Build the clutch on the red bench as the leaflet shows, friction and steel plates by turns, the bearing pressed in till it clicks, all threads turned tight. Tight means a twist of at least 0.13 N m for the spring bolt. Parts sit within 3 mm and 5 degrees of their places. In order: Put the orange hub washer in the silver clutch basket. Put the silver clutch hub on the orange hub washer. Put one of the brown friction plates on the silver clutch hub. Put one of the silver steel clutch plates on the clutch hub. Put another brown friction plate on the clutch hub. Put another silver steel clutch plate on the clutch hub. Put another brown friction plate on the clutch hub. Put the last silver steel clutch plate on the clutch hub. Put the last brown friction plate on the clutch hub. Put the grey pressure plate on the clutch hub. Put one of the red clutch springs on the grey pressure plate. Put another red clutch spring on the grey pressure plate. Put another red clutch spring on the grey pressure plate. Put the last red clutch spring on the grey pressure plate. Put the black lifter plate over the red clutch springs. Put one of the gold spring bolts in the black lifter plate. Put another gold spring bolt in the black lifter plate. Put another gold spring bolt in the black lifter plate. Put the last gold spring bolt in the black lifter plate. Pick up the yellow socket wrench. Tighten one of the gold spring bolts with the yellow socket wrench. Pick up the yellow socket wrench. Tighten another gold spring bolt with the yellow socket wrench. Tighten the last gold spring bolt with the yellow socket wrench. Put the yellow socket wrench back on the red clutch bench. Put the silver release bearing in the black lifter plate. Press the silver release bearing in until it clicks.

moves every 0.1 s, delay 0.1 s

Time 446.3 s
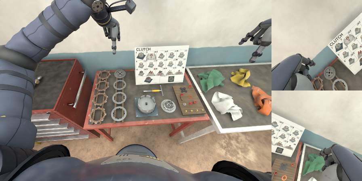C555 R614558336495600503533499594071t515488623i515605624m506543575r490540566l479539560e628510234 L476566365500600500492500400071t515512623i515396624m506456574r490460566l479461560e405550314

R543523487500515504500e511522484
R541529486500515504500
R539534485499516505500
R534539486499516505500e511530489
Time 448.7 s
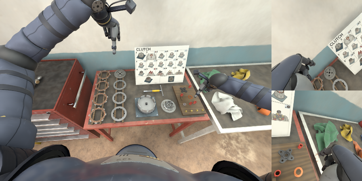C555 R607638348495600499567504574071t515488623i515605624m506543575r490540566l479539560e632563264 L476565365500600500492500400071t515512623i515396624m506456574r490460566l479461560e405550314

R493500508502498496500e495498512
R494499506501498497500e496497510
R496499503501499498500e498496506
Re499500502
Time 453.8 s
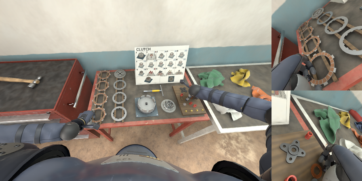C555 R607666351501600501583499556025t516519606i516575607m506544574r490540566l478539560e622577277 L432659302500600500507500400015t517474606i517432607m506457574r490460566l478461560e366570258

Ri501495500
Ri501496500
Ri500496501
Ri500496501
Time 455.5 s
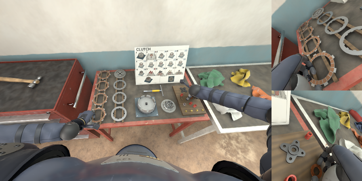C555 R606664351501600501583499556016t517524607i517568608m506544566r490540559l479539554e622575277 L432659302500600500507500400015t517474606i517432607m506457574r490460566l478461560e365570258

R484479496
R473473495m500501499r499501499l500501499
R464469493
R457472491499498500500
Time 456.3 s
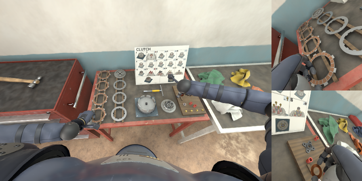C555 R575646344501600501579499561017t517524607i517568608m506545564r490542558l478541552e617572285 L432659302500600500507500400015t517474606i517432607m506457574r490460566l478461560e366570258

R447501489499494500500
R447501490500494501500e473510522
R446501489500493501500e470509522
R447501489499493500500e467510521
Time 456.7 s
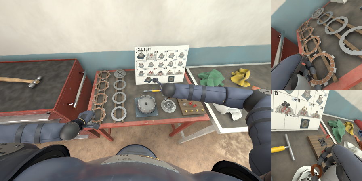C555 R552647340500600501573499568017t517524607i517568608m506545564r490542558l478541552e606577294 L432658302500600500507500400015t517474606i517432607m506457574r490460566l478461560e365570258

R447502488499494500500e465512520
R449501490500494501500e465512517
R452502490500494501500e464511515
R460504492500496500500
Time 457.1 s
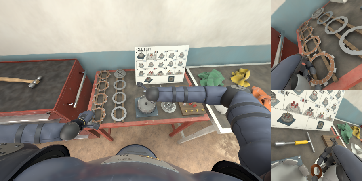C555 R530647335500600500567500575017t517524607i517568608m506545564r490542558l478541552e591582301 L432659302500600500507500400015t517474606i517432607m506457574r490460566l478461560e366570258

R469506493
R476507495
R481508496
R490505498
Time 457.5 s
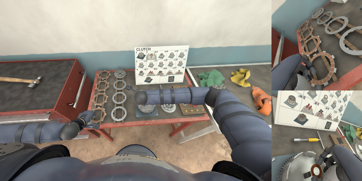C555 R519650333500600500565500576017t517524607i517568608m506545564r490542558l478541552e580586303 L432659302500600500507500400015t517474606i517432607m506457574r490460566l478461560e366570258

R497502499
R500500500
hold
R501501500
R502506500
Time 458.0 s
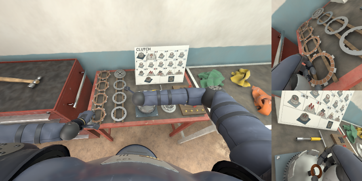C555 R518651333500600500565500576017t517524607i517568608m506545564r490542558l478541552e579587303 L432659302500600500507500400015t517474606i517432607m506457574r490460566l478461560e366570258

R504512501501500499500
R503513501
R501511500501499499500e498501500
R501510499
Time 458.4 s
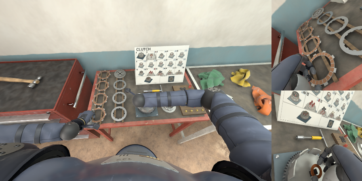C555 R519656333502600501565498576017t517524607i517568608m506545564r490542558l478541552e579589303 L432659302500600500507500400015t517474606i517432607m506457574r490460566l478461560e365570258

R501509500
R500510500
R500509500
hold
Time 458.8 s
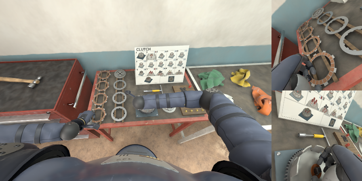C555 R519660333502600501565498576017t517524607i517568608m506545564r490542558l478541552e578590302 L432659302500600500507500400015t517474606i517432607m506457574r490460566l478461560e366570258

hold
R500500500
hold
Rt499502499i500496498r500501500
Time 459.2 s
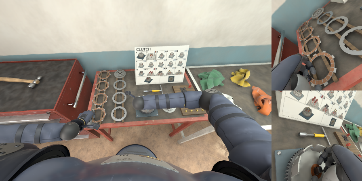C555 R519660333502600501565498576017t517524607i517568608m506545564r490542558l478541552e578590302 L432659302500600500507500400015t517474606i517432607m506457574r490460566l478461560e366570258

Rt500501500i500499500r500501500
Rt500499500i500501500r500499500
Rt500498500i500502500r500499500
Rt500496500i500504500
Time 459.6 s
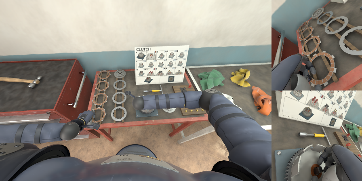C555 R519660333502600501565498576018t517524607i517569608m506545564r490541558l478541552e578590302 L432659302500600500507500400015t517474606i517432607m506457574r490460566l478461560e366570258

Ri499505500m500499504r500500502l500499502
Rt499498500m500500506r500500504l500499504
Rm500500506r500499503l500499503
Ri500500499m500500505r500500502
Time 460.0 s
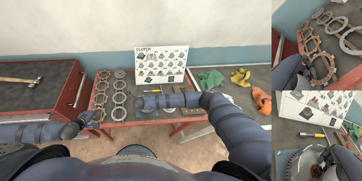C555 R519660333502600501565498576023t516520607i516573608m506544570r490541561l478540555e578590302 L432659302500600500507500400015t517474606i517432607m506457574r490460566l478461560e366570258

Ri500500499m500499504r500500502l500500502
R500498500r500500502
R500489500r500500502
R500478500r500500502l501500502
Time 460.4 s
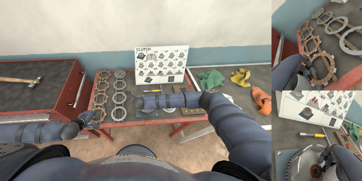C555 R519659333502600501565498576023t516520607i516573608m506543574r490541563l478540557e579590302 L432659302500600500507500400015t517474606i517432607m506457574r490460566l478461560e366570258

R501469500r500500502e505485506
R501465500r500500502e504483507
R500469500l500500501e503486506
R499478500e502491504
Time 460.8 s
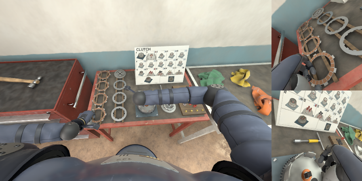C555 R519645333502600501565498576023t516520607i516573607m506543574r490541565l479540559e581584305 L432659302500600500507500400015t517474606i517432607m506457574r490460566l478461560e366570258

R500488500e500495502
hold
hold
hold
R502489500500499500500t499492504i499508505
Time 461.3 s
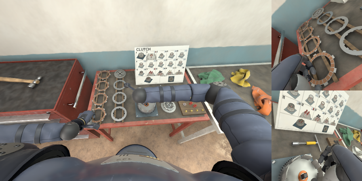C555 R519642333502600501565498576023t516520607i516573608m506543574r490541566l478540559e581582305 L432659302500600500507500400015t517474606i517432607m506457574r490460566l478461560e366570258

R505479500500496499500t499488511i498515516e508481505
R511482501499490499500t499481516i499522516e515471505
R517493501498486498500t501481512i500516510e523474500
R521499501498484498500t502487506i501508503
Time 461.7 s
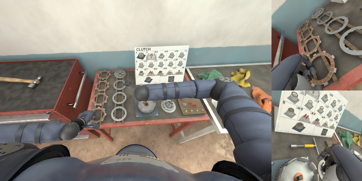C555 R524636333504600500555498584055t516500623i515597625m506543574r490541566l478540559e587573306 L432659302500600500507500400015t517474606i517432607m506457574r490460566l478461560e366570258

R522500501499483498500t500495501i500503500
R522499500499482498500t499498500
R521499500499482497500
R521500501499482497500i500501500e529492483
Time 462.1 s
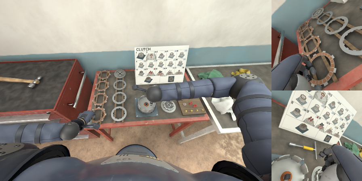C555 R532636333506600500534498594062t516495624i515600625m506543574r490541566l478540559e600568301 L432659302500600500507500400015t517474606i517432607m506457574r490460566l478461560e365570258

R521501501498483498500
R522502500498483498500
R524504501499483498500
R528512501499485498500
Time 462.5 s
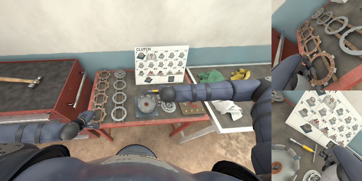C555 R541637334510599500509499600063t515494624i515600625m506543574r490541566l478540559e612564293 L432659302500600500507500400015t517474606i517432607m506457574r490460566l478461560e366570258

R532521501499488499500e525496475
R532528501499493499500
R529529501500496500500
R522525500
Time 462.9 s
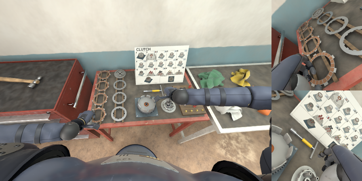C555 R554646334512599500494500600063t515494624i515600625m506543574r490541566l478540559e620565283 L432659302500600500507500400015t517474606i517432607m506457574r490460566l478461560e365570258

R516518501
R508510501
R503504500
hold
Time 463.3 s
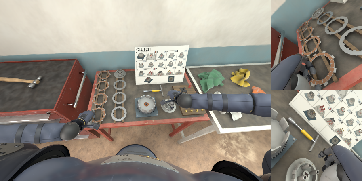C555 R560653335512599501492500600063t515494624i515600625m506543574r490541566l478540559e622567281 L432659302500600500507500400015t517474606i517432607m506457574r490460566l478461560e365570258

hold
R502506500
R504513500500501500500
R504515499
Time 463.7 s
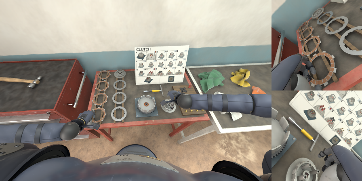C555 R560655335512599501493500600063t515494624i515600625m506543574r490541566l478540559e622568280 L432659302500600500507500400015t517474606i517432607m506457574r490460566l478461560e366570258

R502513500
R500512500e496504504
R499511500
R500511500
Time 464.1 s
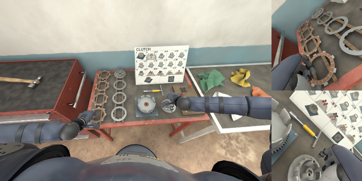C555 R561660334512599501493500600063t515494624i515600625m506543574r490541566l478540559e620570281 L432659302500600500507500400015t517474606i517432607m506457574r490460566l478461560e365570258

R501511500
hold
R500502500
hold
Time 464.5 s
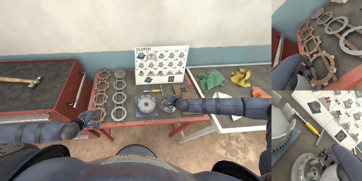C555 R561664335512599501493500600063t515494624i515600625m506543574r490541566l478540559e620572282 L432659302500600500507500400015t517474606i517432607m506457574r490460566l478461560e366570258

hold
Rt500505500i500496500
Rt500506500i500495500
Rt499505500i500495500
Rt499505500i500496500
Rt500506498i500495500
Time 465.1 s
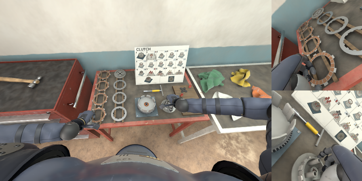C555 R561664335512599501493500600054t515499624i515595625m506543574r490541566l478540559e620572282 L432659302500600500507500400015t517474606i517432607m506457574r490460566l478461560e366570258

Rt500505497i500495498
Rt500502500i500497498
Rt501512502i501490501m500500499r500500499l501500499
Rt501524501i501479502m500500497r500500497l501500497
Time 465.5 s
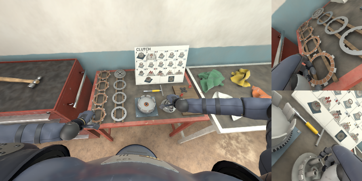C555 R561664334512599501493500600050t515502623i515591624m506543574r490541566l478540559e620572282 L432659302500600500507500400015t517474606i517432607m506457574r490460566l478461560e366570258

Rt502533498i502471500
Rm500500497r500500497l501500497
Rt502531495i503470497m500500497r500500497
Rm500500497l500500498
